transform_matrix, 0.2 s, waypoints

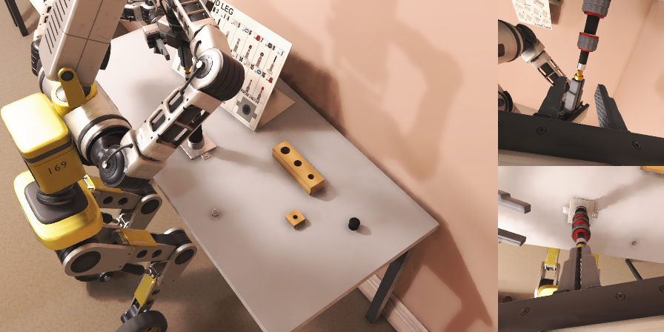R 333 -1 330, 0 0 -100, 38 -92 0, 4. L 350 93 290, -19 -98 0, 98 -19 0, 40. Base. Camera -117 -929 1186, 35 51 -78, 82 -57 0
right matrix: 0.924 0.383 0.000 0.333 0.383 -0.924 0.000 -0.001 0.000 0.000 -1.000 0.330; gripper: 0.004
left matrix: 0.005 0.983 -0.185 0.350 0.002 -0.185 -0.983 0.093 -1.000 0.005 -0.003 0.290; gripper: 0.040
base: 0.000 0.000 0.000

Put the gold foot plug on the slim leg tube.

right matrix: 0.924 0.383 0.001 0.333 0.383 -0.924 0.000 -0.001 0.001 0.001 -1.000 0.323; gripper: 0.000
left matrix: 0.005 0.983 -0.185 0.350 0.002 -0.185 -0.983 0.093 -1.000 0.004 -0.003 0.290
